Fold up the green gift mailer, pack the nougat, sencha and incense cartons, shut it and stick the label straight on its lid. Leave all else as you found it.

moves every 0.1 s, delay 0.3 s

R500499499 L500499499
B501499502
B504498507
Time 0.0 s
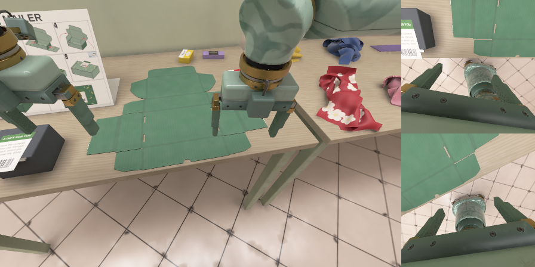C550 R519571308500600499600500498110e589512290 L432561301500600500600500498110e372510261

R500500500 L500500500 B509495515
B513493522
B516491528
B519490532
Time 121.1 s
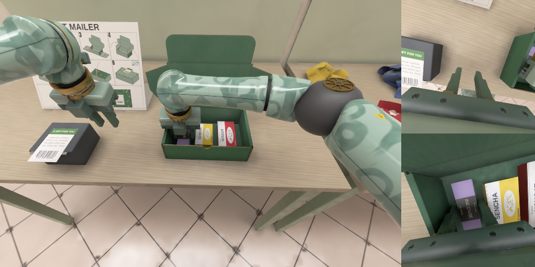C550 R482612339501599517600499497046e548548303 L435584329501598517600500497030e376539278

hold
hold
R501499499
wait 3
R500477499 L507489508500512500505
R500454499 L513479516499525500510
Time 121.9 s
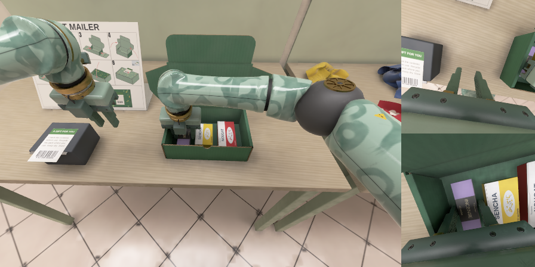C550 R482612339501599517600500497046e549548303 L435584329501598517600500497030e375539278

R504442499501497500500 L517473520499531500500
R508443499500493500500 L517474520499531500504
R518447499499484500500 L517474520499531500500
R527452498499475500500 L517474520499531500500
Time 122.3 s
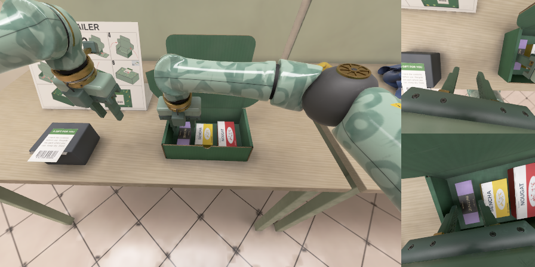C550 R482600339501598517600500498046e549543304 L438579333504599516597500475040e378538281

R537460496499471500500e541491497 L518474520500530500500e525497521
R544465496499470499500e545495495 L518475520500530500500
R548470496499470499500e545498493 L518477520500531500500
R549471496498470499500e543498490 L519477521500531501500
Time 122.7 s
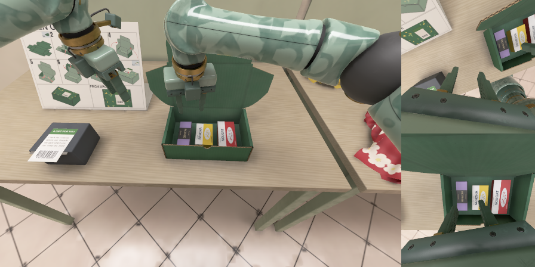C550 R490579338495598517597500524046e559532303 L445568342511599511576499435044e386535289

R549473496498470499500e541500488 L520479522500530501500
R550473496499470499500 L522482522500530501500
R550474498499470498500 L525489523500531501500
R549474503499470498500 L525493521501529501500
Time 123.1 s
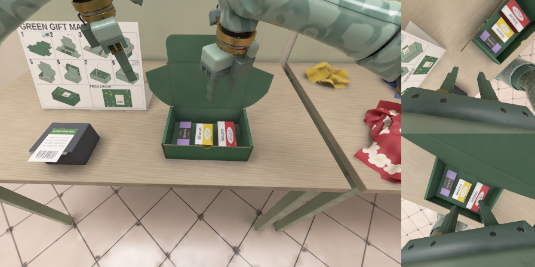C550 R507568337490599513581500558046e577531301 L451559349514599506545499411044e399533297

R546479515499470499500 L516497513501518500500
R540486528499470499500
R528496541500470498500
R517503546500472498500 L499500500
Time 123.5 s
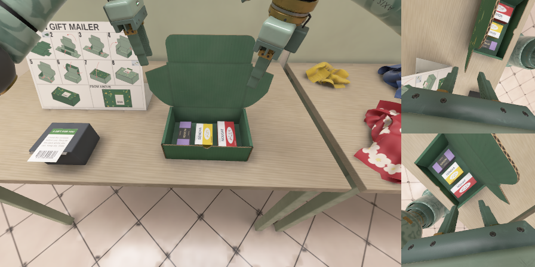C550 R530556338486599507545500590046e591529295 L462554359514599499499499400044e417530304

R509505531500482499500
R504502511
R502500501
R501500499501500499500
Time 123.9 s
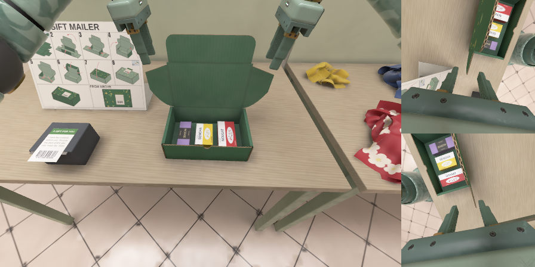C550 R540554353485599501509501600046e585530298 L463554360514599499497499400044e420530305

R500502500 L500502500
R500513500 L500513499
R500525500 L500525497500501500500
R501532500 L500532497
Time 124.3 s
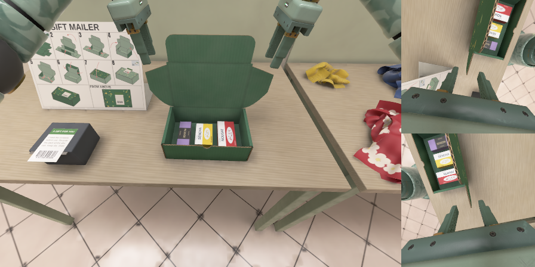C550 R541555356486599500503500600046e583531299 L463554360514599499498500400044e420530305

R500530500 L500530498
R500519499 L501519498
hold
hold
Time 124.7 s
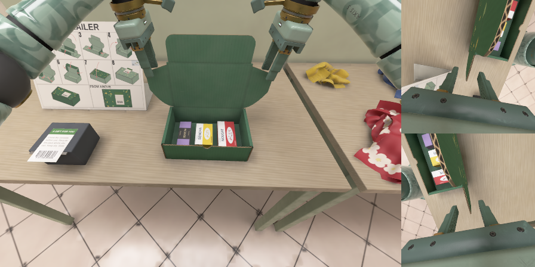C550 R541566356486599500503500600046e584537299 L463565359514599499497500400044e418536305

R500499500500500500460 L499499499500500500460
R500499500500500500460 L499499500500500500460
R500499499500500500462 L500499500500500500474
hold
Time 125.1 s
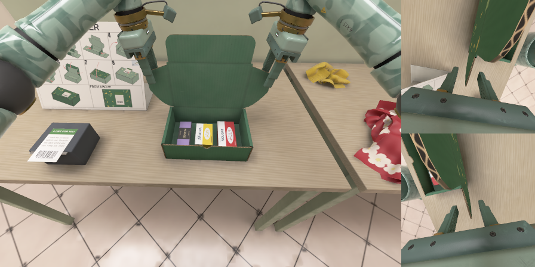C550 R541569356486599500503500600046e585541299 L463568359514599499497500400044e417540305

hold
hold
hold
hold
hold
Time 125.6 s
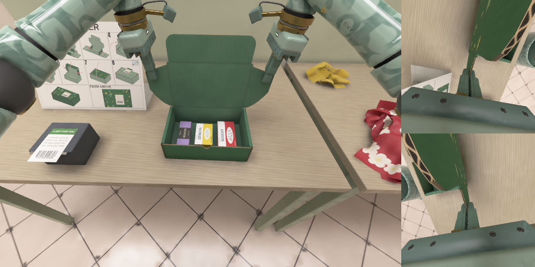C550 R541569356486599500503500600002e585541299 L463568359514599500497500400002e417540304

L500499498
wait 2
L501499499
R500499499501502500500 L501499498500498500500
R499499495502510500500 L501499494501490500500
R498499490503519500500 L501499489502481500500
R497499487503525501500 L502499486502475500500
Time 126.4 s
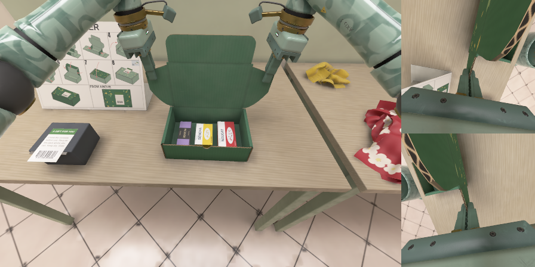C550 R541569356486599500503500600002e585541299 L463568359514599500497500400002e416540304

R496500486503526501500 L503500486502474499500e485500495
R495500487503526501500 L504500487502474499500e487500495
R494500488503525502500 L505500487502474499500
R493500488502525502500 L506500488502474499500
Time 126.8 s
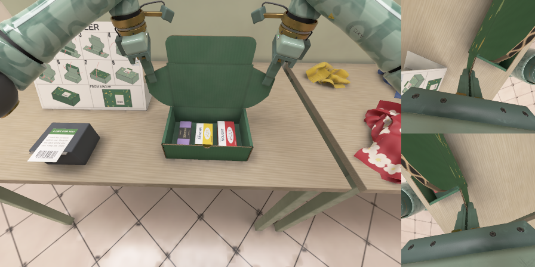C550 R541569352487599507531497595002e591541296 L463568355514599507525503403002e411540303

R493500489502526502500 L506501488502475499500
R492501490503526502500 L507501489502475498500
R491501490503525502500 L507501490502474498500
R491500491503525502500 L508500490502474498500
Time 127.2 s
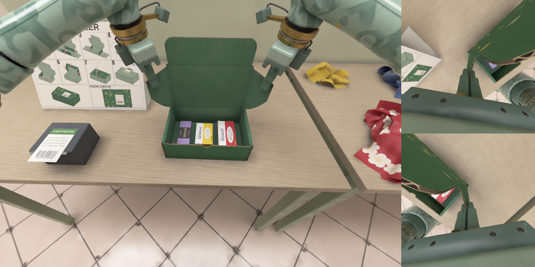C550 R539570347489598516563495577002e596540294 L465568351512598515559506419002e405539301

R490500492503525503500 L509500491503475498500
R490501493503525503500 L509501492503475498500
R490501494503525503500 L510501493503475497500
R489500495503525503500 L510501494503475497500e509492503
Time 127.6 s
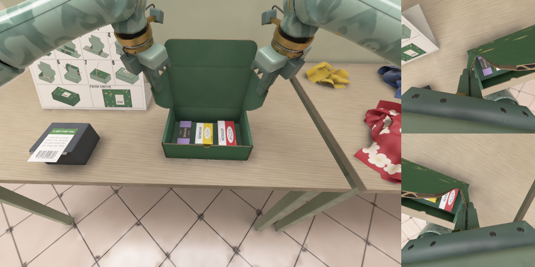C550 R535570344493597523587494549002e598536292 L468569347508597522584505446002e403536300

R489500495503525504500 L510500495503475497500
R489500496503525504500 L510500496503475497500
R490501497504523504500 L510501496504476497500
R493504493508515502500 L506504493509485498500
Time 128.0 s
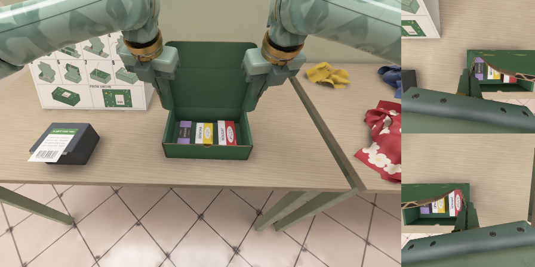C550 R531571341498596528599498514002e596532293 L472570344504596528598502480002e405532300

R497507489514506500500 L502508489514494499500
R499510486516500499500e510511496 L500510487517500500500
R499511487516499499500 L499511487516500501500
R499512488516500499500 L500513488516500501500
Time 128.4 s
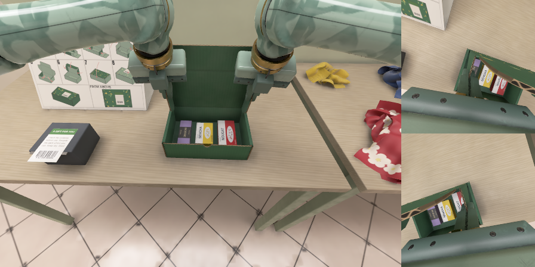C550 R528573339503593537599503487002e594528293 L475571342500593537600497507002e407529300

R499512489516500499500 L500513489517500501500
R499513489516500499500 L500513489516501501500
R499513490517500498500 L500514490517501501500
R499515491516500498500 L500515491517500501500
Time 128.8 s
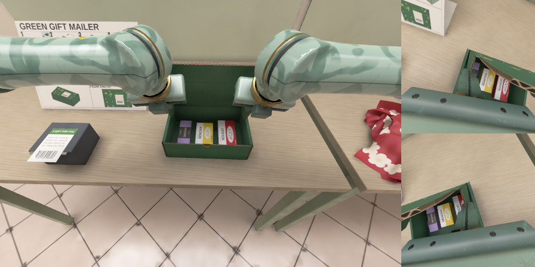C550 R528577334503581559599505487002e598533292 L475576337501581559600494507002e403532299

R499514492515499498500 L500514492515500500500e506520503
R499508494510499499500 L501509495510500501500
L500503498504500501500
hold
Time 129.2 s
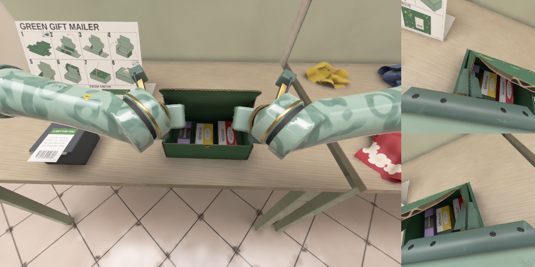C550 R528583331504565576599508489002e598539292 L475582333501565576600492505002e403537299

hold
R499499500500500499528
hold
hold
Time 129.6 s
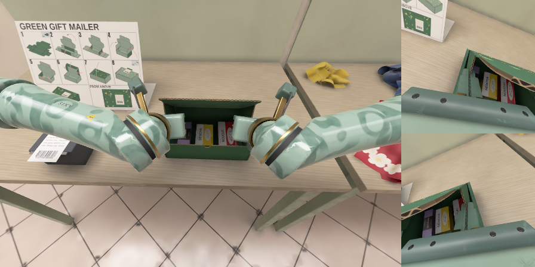C550 R528585329504560580599508489002e598542293 L475583332502560580600491504002e403541300

hold
R501500499499499499500
R501500492493498499500
R502500485486496498500
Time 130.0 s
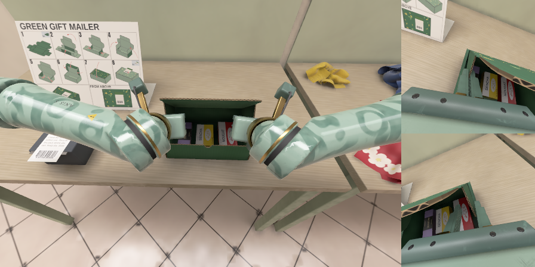C550 R528585329504560580599508489030e597542293 L475583332502561579600492504002e403541300

R502499480483495497500 L500499500
R504499480482495497500
R515496483481497498500
R529492487481498499500
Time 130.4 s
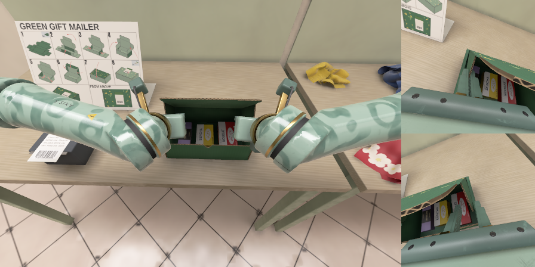C550 R528585325502570571600504493030e599540292 L475583332502561579600492504002e403541300

R540487489481499500500
R544484492481500500470
R533476495482500501500
R517466499483500501500
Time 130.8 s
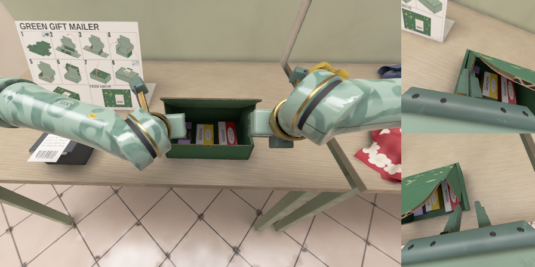C550 R536583319501586551600500497030e606534286 L475583332501561579600492504002e403541300

R500456502484500500500
R489451504485501500500
R481453505487501500500
R475461505488500500500
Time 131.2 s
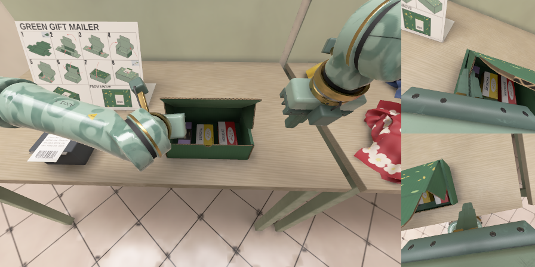C549 R547571318500596528600501498000e615528276 L475583332501561579600492504002e403541300

R464477506490500500500
R453491507493500500500e455487526
R447498507495500500500e453494526
R446500505495500501500
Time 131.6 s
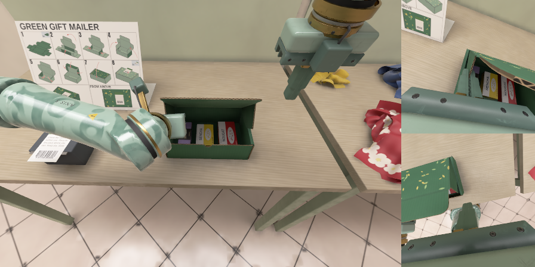C549 R540555319500599512600500497000e605514282 L475583332501561579600492504002e403541300

R447504499
R451508493499500500500
R469507493500500500500
R488503497
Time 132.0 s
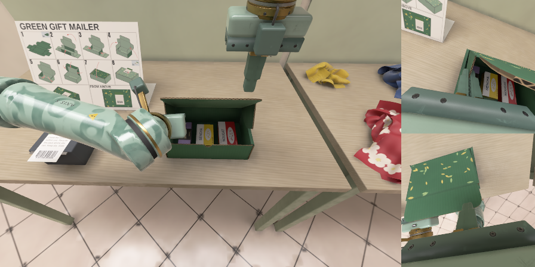C550 R517553322500600500600500497000e585509292 L475583332501561579600492504002e404541300

hold
hold
hold
L500500500501500500528
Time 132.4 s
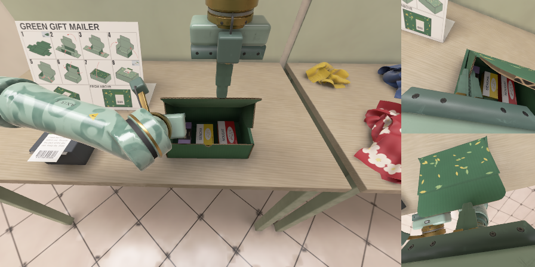C550 R506555320501600500600499497000e574508295 L475583332501561579600493505002e404541300

hold
hold
L500499499
hold
hold
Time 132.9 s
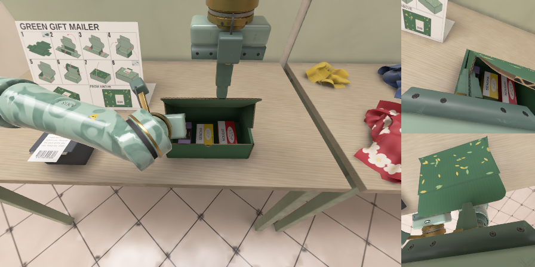C550 R506555320500600500600500497000e574508295 L475584332501560580600493504002e404541300

L500500499499500500500
L500500493493501502500
L499499486486503503500
L499499481482503504500
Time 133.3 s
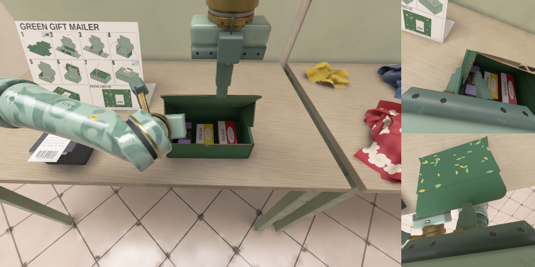C549 R506555320500600500600500497000e574508295 L475583332501560580600493504030e404541300

L497499481481503504500
L485495485481502503500
R501502499 L470491489481501501500
R502510493500499500500 L459488491481500500500
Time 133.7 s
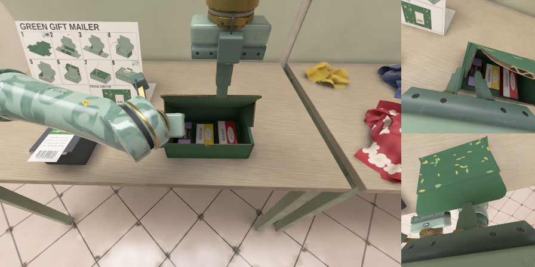C549 R506555320500600500600500497000e574508295 L474583327501572569600497502030e403537300

R503520486 L455486495481500500540
R504526483500499500500 L465487510482500500540
R503527483500499500500 L477488526484500500540
R502527483e507516504 L489490539485499501540
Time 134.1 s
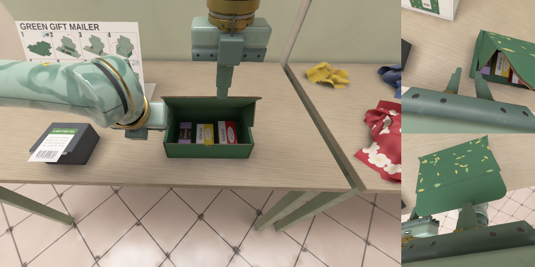C549 R507556319500600500600500498000e575509295 L464580322500588548600500500030e392533293

R501527484e504518505 L497490547487499501500
R500528485 L500491550488500501500
R500528486 L502491549489500500500
R500530488 L515497545491500496500
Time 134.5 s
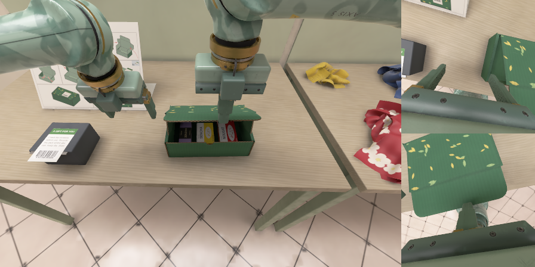C549 R508567312500600500600500499000e579515296 L453575331501597526600499500110e387531289

R500530490 L530503540494500491500
R500530491 L540508537495500489500
R500528492 L542509535496500489500
R500518495 L541516526497500491500
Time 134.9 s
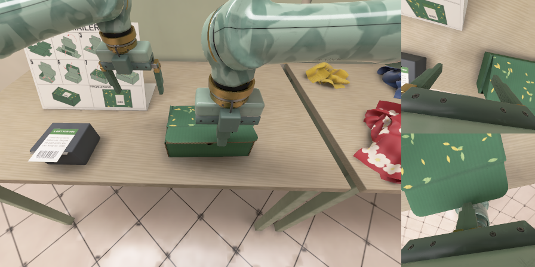C549 R508580306500600500600500499000e580522298 L456573351503600509600497499110e402530298

L539524516499500494500
L538533508500500497500
L537537503501500499500
L530534499
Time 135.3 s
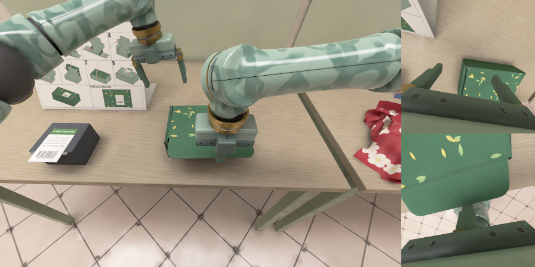C550 R507591303500600500600500499000e580529300 L472577365518598500598482500110e423535306

L522527497
L518524496
L518522495
L518519491
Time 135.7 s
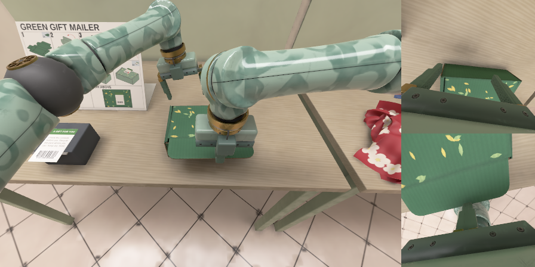C550 R507591303500600500600500499000e580529300 L487591367521598499598479500110e436542307

L517514487
L511508489
hold
hold
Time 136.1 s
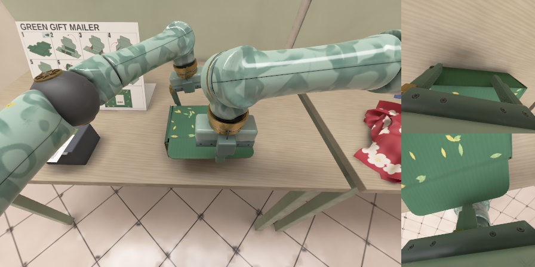C550 R507590303500600500600500499000e580529300 L493599366521598499598479500110e441547307

L500499499500501500500
R501502500
R501509503
R500518505
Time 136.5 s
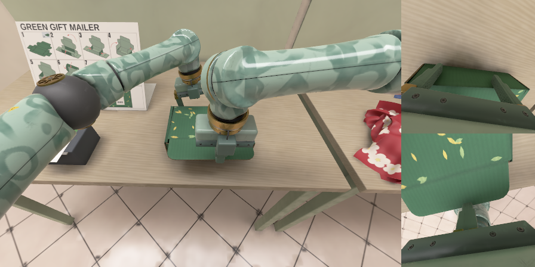C550 R507590303500600500600500499000e580529300 L497602363521598500598479501110e440549306

R500525505e499522503
R500527504e498524503
R501527503e500522501
R501527502e498520501
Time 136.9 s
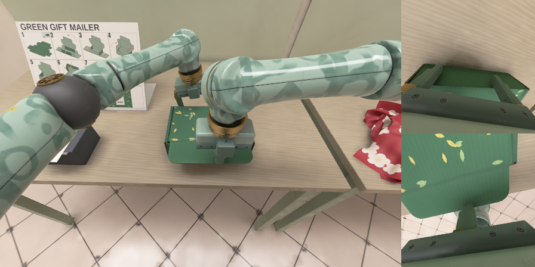C550 R507596305500600500600500499000e580532300 L497602363521598500598479500110e440549307

R501524501e499518500
R501519501
R500500503502500500500
R500484506503500500500
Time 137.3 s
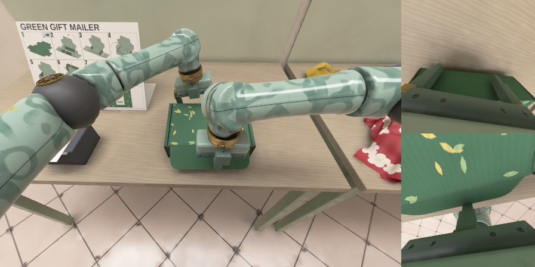C549 R507604306500600500600500499000e580540301 L497602363521598500598479500110e440549307

R500473510505500500500
R500470513507500500500
R500471516509500500500
R500475519510500500500
